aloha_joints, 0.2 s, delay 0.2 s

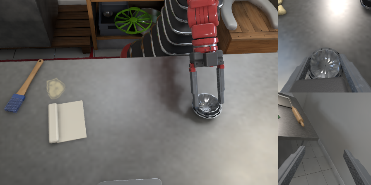R joints 2 7 -3 29 49 -28 121, 647 68 303, 55 78 -29, 83 -45 33, 80. L joints 78 0 28 24 35 -17 29, 0 700 47, -7 71 -70, 99 11 0, 62. Torso joints 754. Camera 235 1099 642, -6 -59 -80, -100 6 2
[1.357, -0.002, 0.481, 0.410, 0.618, -0.291, 0.500, 0.78, 0.041, 0.119, -0.054, 0.500, 0.862, -0.483, 2.115, 1.00, 0.754]

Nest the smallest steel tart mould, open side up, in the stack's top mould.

[1.353, -0.002, 0.480, 0.408, 0.614, -0.290, 0.500, 0.90, 0.041, 0.119, -0.054, 0.500, 0.862, -0.483, 2.115, 1.00, 0.754]
